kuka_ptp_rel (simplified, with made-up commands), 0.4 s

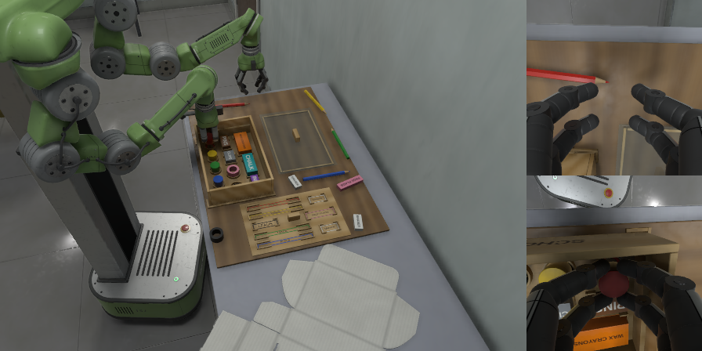R joints -44 -32 78 67 137 138 70, 320 90 66, -5 16 -99, -26 95 17, 6, tips 19 -11 146, 18 11 146, -18 10 145, -18 -10 145. L joints 20 -23 85 49 121 146 -64, 455 335 90, 0 0 -100, 97 26 0, 32, tips 19 24 147, 18 -24 146, -18 -24 147, -18 24 146. Torso joints 676. Base. Camera 527 -892 964, -2 67 -74, 100 2 0

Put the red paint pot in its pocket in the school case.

R: PTP_REL {A1 -0.52, A2 -0.29, A3 -1.03, A4 1.15, A5 0.12, A6 -1.42, A7 1.08}
R: GRIP(0.0)
R: SET_thumb({thumb_x -0.8, thumb_y -5.1, thumb_z 2.0})
R: SET_index({index_x 0.0, index_y 8.6, index_z 4.1})
R: SET_middle({middle_x 0.0, middle_y 8.2, middle_z 4.1})
R: SET_ring({ring_x -0.5, ring_y -8.7, ring_z 4.3})
L: GRIP(32.1)
